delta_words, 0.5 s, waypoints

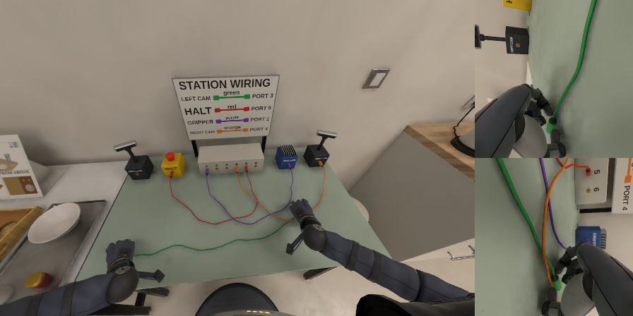R 289 661 317, 59 74 33, -49 -1 87, 12, tips 17 28 106, 17 66 107, 6 43 74, -10 41 66, -21 39 60. L -427 661 139, -67 74 -11, 16 0 -99, 12, tips 17 -28 106, 17 -66 107, 6 -44 73, -10 -40 66, -21 -39 59. Base. Camera 662, 0 71 70, 100 0 0

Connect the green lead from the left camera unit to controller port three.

R down 1 tipaway 0 close 8t501505500i501493501m500500500r500499500l500501500 L down 1 tipaway 0 close 8t501496500i501507501m500500501r500500501l500500501 B500500500
